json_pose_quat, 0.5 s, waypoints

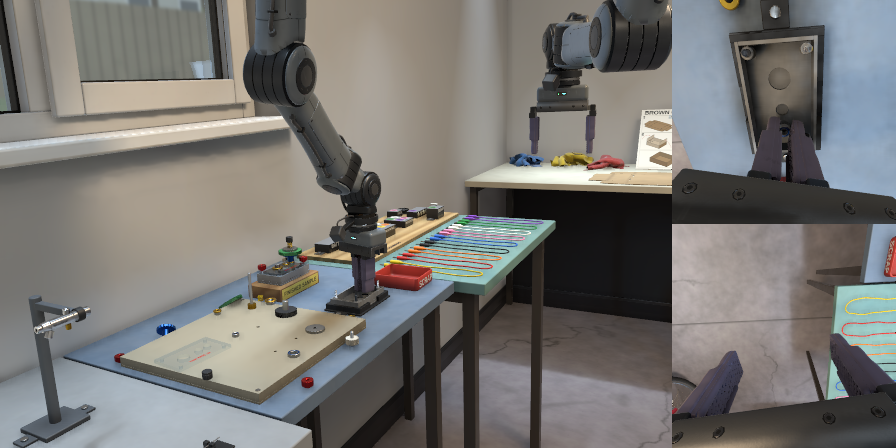R 508 -95 1099, 0 0 -100, 0 100 0, 94. L 329 280 832, 0 1 -100, 38 92 1, 12. Base. Camera -828 -188 1239, 89 40 -21, 40 -91 -6
{"right": {"position": [0.508, -0.095, 1.099], "rotation": [0.000, 0.000, 1.000, 0.000], "gripper": 0.094}, "left": {"position": [0.329, 0.280, 0.832], "rotation": [0.001, -0.196, -0.981, -0.003], "gripper": 0.012}, "base": [0.000, 0.000, 0.000]}

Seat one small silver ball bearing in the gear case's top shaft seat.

{"right": {"position": [0.508, -0.096, 1.100]}, "left": {"position": [0.330, 0.280, 0.827], "gripper": 0.000}}
